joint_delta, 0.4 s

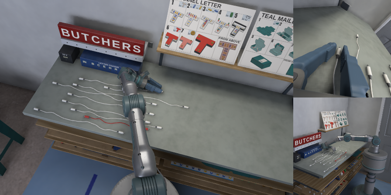R joints -17 85 37 -61 97 -63, 723 -17 21, -9 -93 -35, -98 3 17, 18. Torso joints 167. Base. Camera -201 45 1255, 57 1 -82, 12 -99 7

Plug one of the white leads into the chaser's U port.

R500502500503499497482
